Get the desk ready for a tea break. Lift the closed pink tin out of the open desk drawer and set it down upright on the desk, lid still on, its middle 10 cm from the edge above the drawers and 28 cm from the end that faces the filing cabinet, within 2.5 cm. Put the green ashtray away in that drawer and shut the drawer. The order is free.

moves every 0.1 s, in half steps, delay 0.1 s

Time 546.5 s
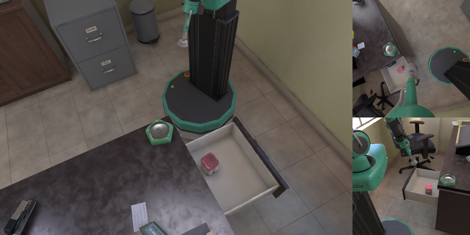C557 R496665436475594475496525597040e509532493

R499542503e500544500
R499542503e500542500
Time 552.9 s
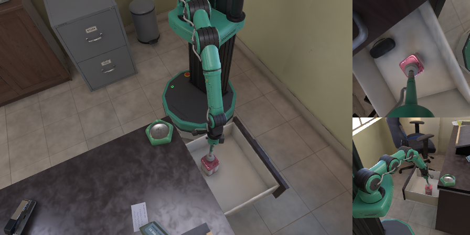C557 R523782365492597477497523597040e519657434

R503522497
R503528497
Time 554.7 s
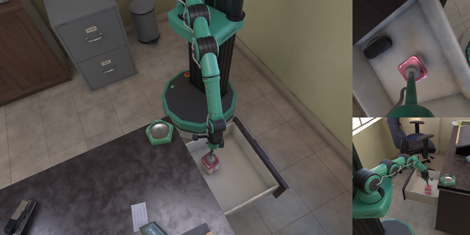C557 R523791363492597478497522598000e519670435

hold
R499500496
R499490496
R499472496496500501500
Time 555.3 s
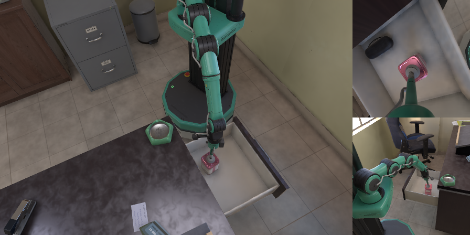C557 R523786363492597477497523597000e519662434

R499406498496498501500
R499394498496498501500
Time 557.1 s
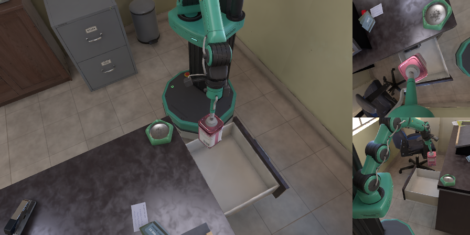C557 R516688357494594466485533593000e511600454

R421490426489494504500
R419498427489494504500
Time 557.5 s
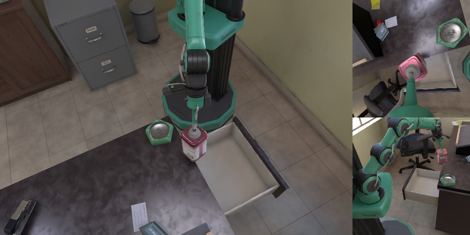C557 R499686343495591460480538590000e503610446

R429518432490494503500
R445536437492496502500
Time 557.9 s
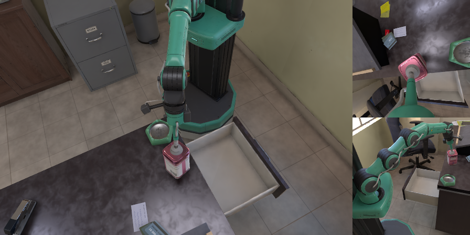C557 R485692330495590456476542588000e497628438

R494528481498500501500
R496514489
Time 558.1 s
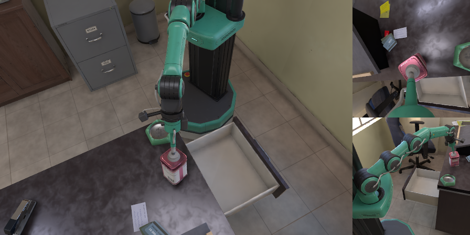C557 R484696328495590456476542588000e497632436

hold
R500502492
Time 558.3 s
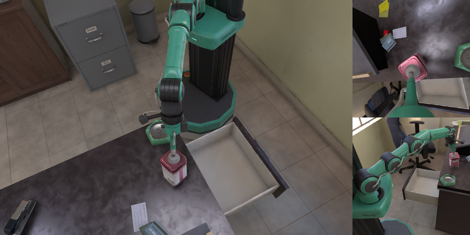C557 R484697328495590456476542588000e497633436

R500502492
hold
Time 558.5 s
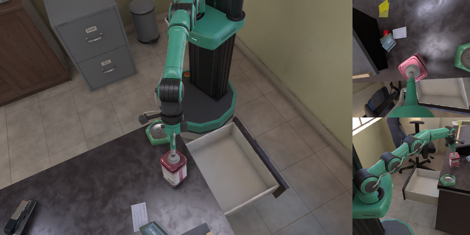C557 R484697328495590456476542588000e497633436

hold
hold
R500504492
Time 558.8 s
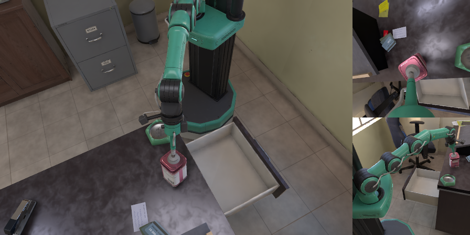C557 R484697328495590456476542588000e497633436

R500510492
R500512492
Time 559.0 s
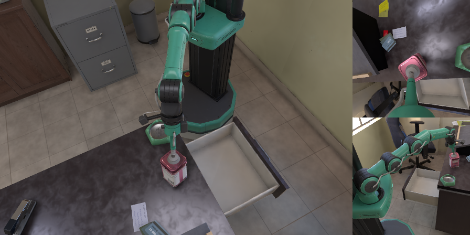C557 R484698328495590456476542588000e497634436

R498512492
R498512494
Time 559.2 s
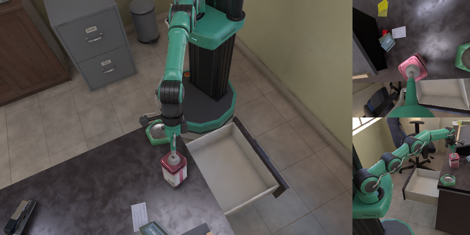C557 R484699328495590456476542588000e497634436

R500512494
R500514494498500501500
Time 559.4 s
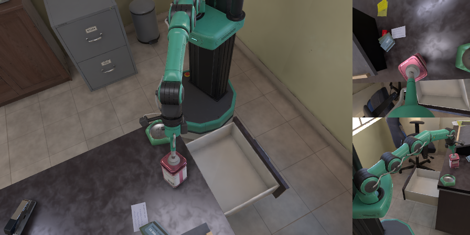C557 R484700328495589456476542588000e497634436

R500502494
hold
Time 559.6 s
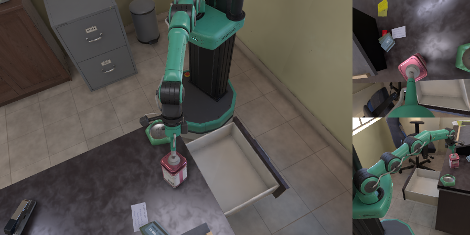C557 R484700328495589456476542588000e497634436

hold
hold
hold
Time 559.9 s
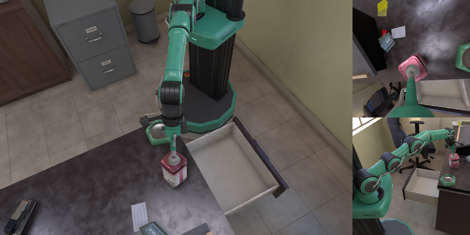C557 R484700328495590456476542588000e497634436

hold
R500502492500500500530
hold
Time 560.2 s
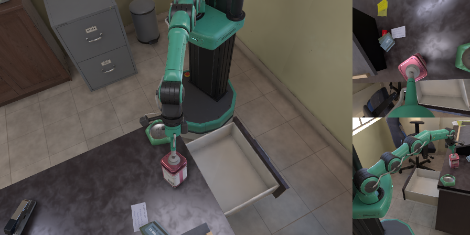C557 R484700328495590456476541588000e497634436

hold
hold
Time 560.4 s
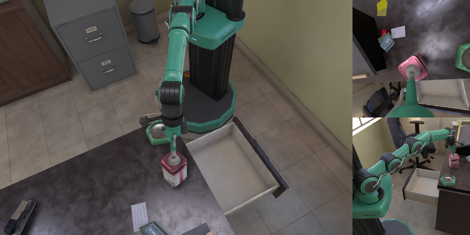C557 R484700327495590456476541588040e497634436

hold
hold
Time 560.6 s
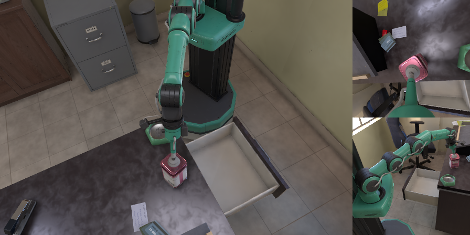C557 R484700326495590456476542588040e497633436

hold
hold
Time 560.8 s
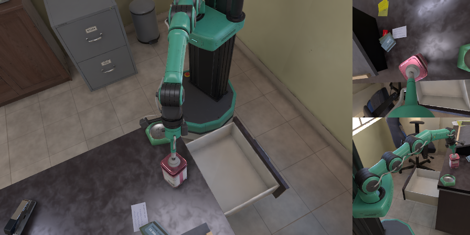C557 R484699326495590456476542588040e497633436

hold
R500486513
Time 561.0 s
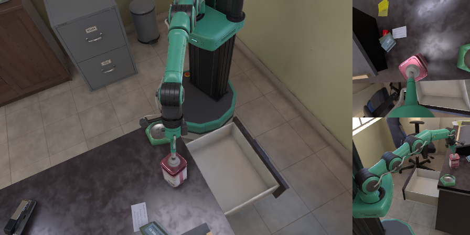C557 R484700326495590456476542588040e497633436

R499468525
R494458548500500500500
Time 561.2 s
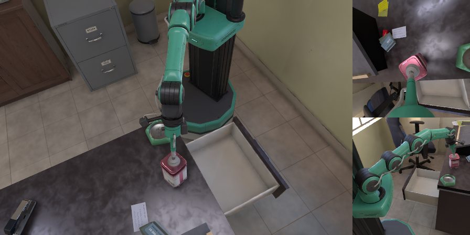C557 R484698328495590456476542588040e497631437

R486460571503498501500
R477474589507496502500
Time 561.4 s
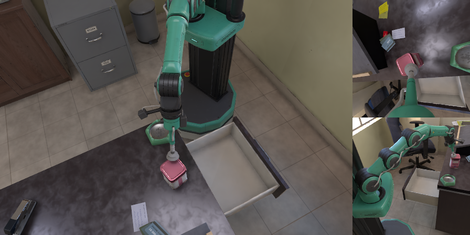C557 R483692336495590456476541588040e497615444

R471492601509496501500
R468500606511496503500
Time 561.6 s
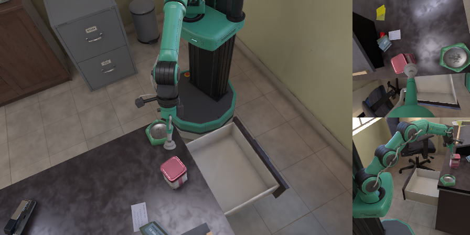C557 R479691346495591459474539588040e496606450

R468500606511496503500
R468506606511496503500
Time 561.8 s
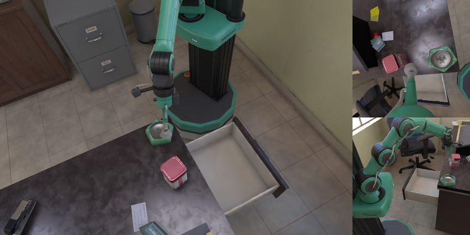C557 R476692357494592462472535589040e495599456

R467514602513496502500
R468542585515496502500
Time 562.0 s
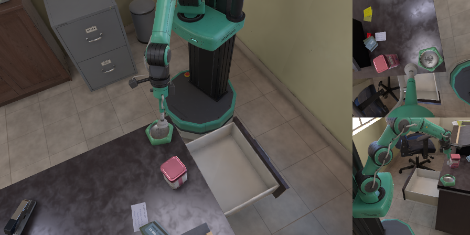C557 R472693369494594466470531590040e494594462

R471568563517496501500
R478584532517496501500
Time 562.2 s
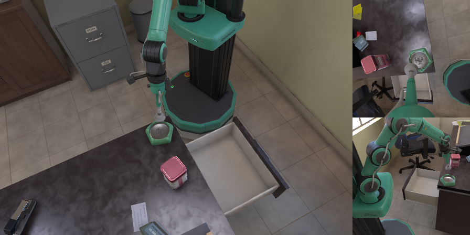C557 R469701376494596471469526592040e492595462

R487584506515496502500
R492568496511498501500
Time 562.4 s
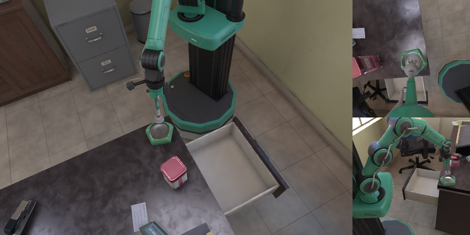C557 R467710376494597477467520592040e490600457

R496544495
R499520498500500500500
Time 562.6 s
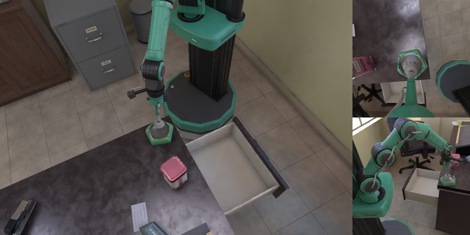C557 R467715376494598479467518593040e489603455

R500504500500500500500
hold
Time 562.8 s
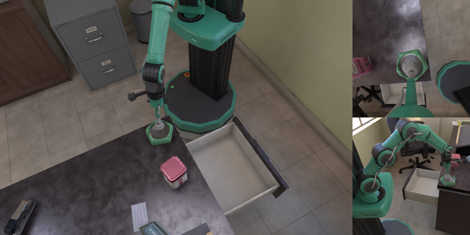C557 R467717375494598479467518593040e489605453

hold
R500514500
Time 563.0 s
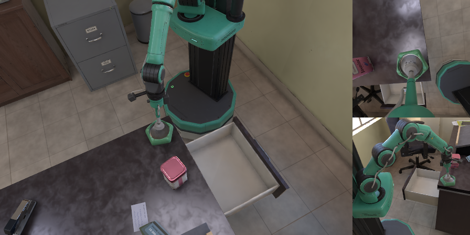C557 R467717375494598479467518593040e489605453

R501530497
R501540496
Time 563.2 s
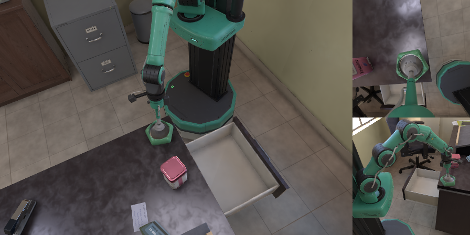C557 R467720375494598479467518593040e489607451

R501540496
R499534496
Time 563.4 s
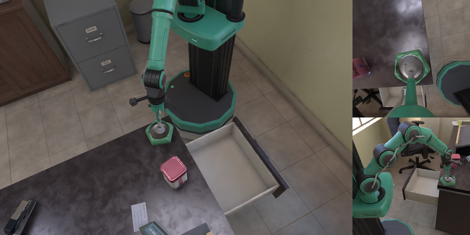C557 R467725374494598480467517593040e488610449

R499524498
R500516500
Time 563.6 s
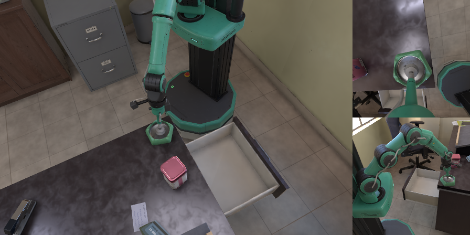C557 R467727373494598479467518593040e488611449

R501510502
R501506502
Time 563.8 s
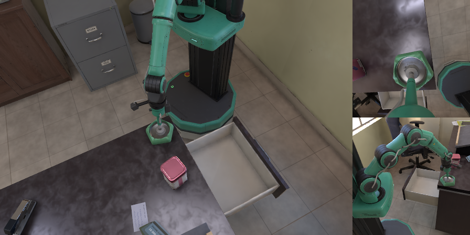C557 R467728373494598479467518593040e488612448

hold
hold
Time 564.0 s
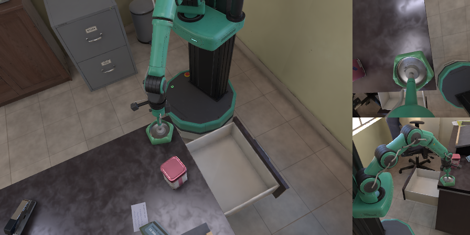C557 R467729373494598479467518593040e488613448

R499500504500500500460
hold
hold
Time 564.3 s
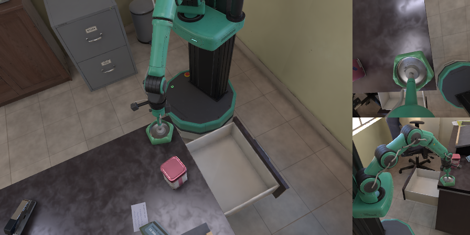C557 R467729373494598479467518593040e488612448

hold
R501502502
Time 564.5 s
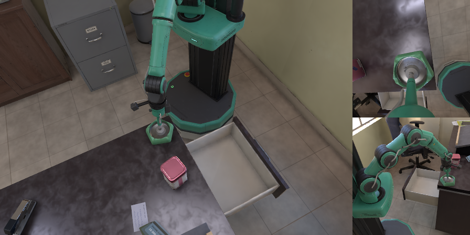C557 R467729373494598479467518593000e488613448

hold
hold
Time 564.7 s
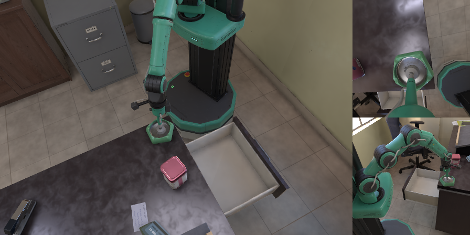C557 R467729374494598480467517593000e488613447

hold
hold
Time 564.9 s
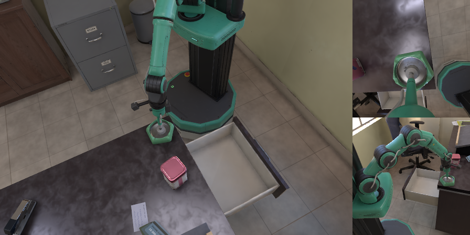C557 R467729374494598480467517593000e488613447

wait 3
R497504499
R497506497
hold
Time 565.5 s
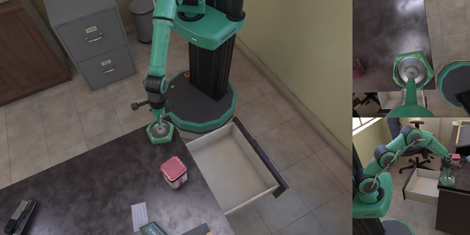C557 R467729373494598480467517593000e488614447

hold
R500486500
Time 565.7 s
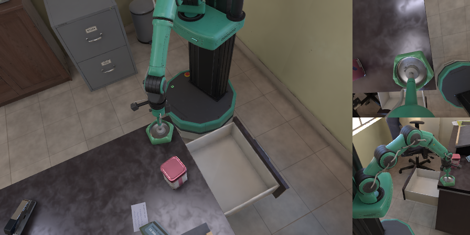C557 R467729373494598480467517593000e488614447

R507466502
R521440500496498501500
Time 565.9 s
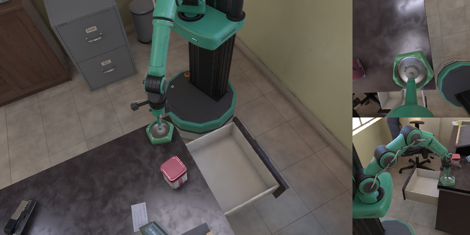C557 R467727374494598480467517593000e488611448

R540432502
R570450503498496501500
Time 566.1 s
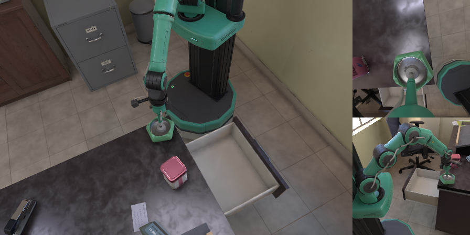C557 R470720374494598479466518592000e491606451

R593476503498496501500
R603492502498496501500
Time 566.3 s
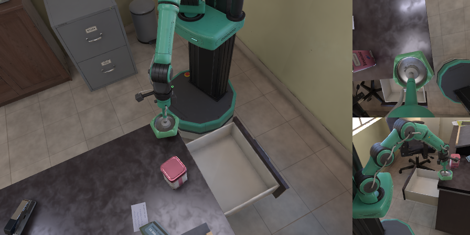C557 R479715375494598479465518592000e496603453

R605498501498494501500
R606502503499494498500
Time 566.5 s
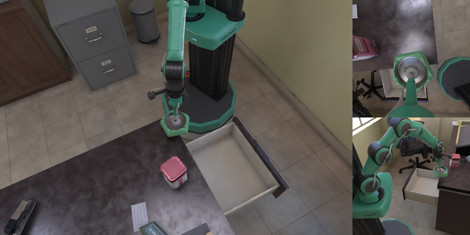C557 R491714375494598479464518591000e502602453

R607502502499494498500
R605512501497494499500
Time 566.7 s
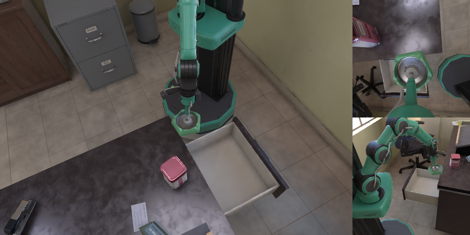C557 R503715375495598479462518591000e507602453

R601526500498494501500
R591546497498494501500
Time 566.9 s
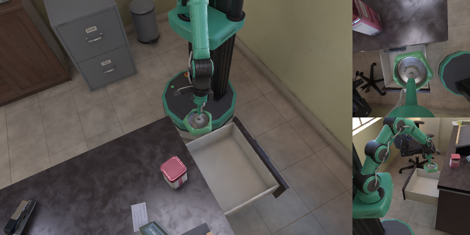C557 R512716376495598479460518590000e510602453

R581564492497494499500
R564582489497494499500
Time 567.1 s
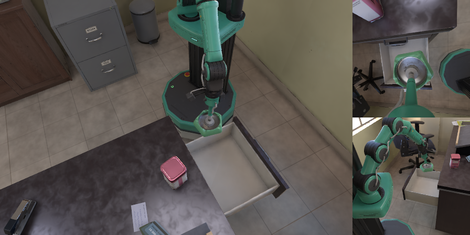C557 R522720376495598479458517589000e516605451

R545594488497494499500
R529602487497494499500
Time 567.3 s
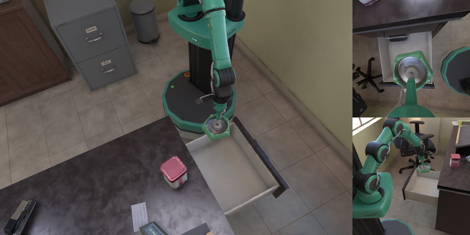C557 R531732374496598480456517588000e521615445

R519604486
R512606486496496499500
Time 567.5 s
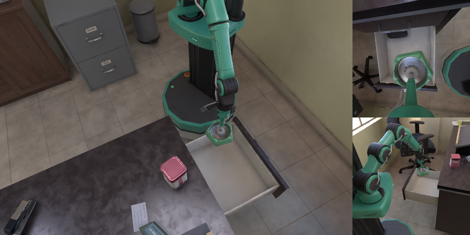C557 R534743373497598480454516587000e523624441

R509608487496496499500
R509606489496496499500
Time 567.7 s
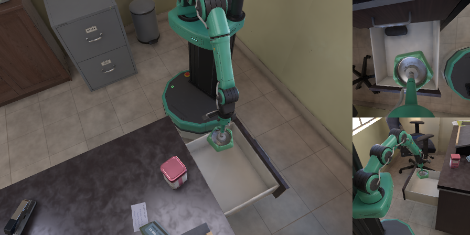C557 R535755372497598480453517587000e524634438

R507606489
R505600490496498499500
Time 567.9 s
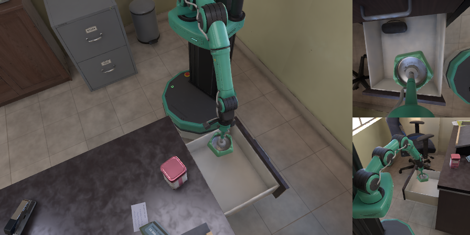C557 R536764371497598480452517586000e524639437

R504592492
R503570495496498501500
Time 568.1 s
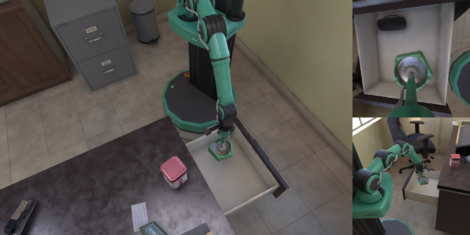C557 R537777370498598479451517586000e525654436

R499546498
R499522496
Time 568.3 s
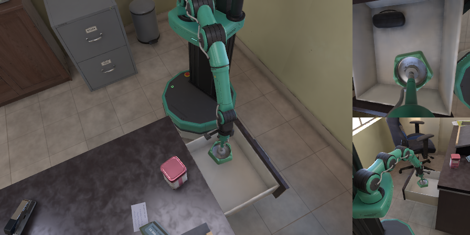C557 R537784370497598479451517585000e525660436

hold
hold
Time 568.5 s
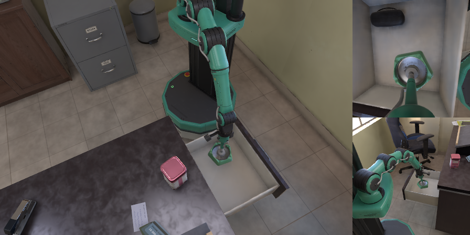C557 R537786370497598478451517585000e525661436

hold
R499500498497500499500
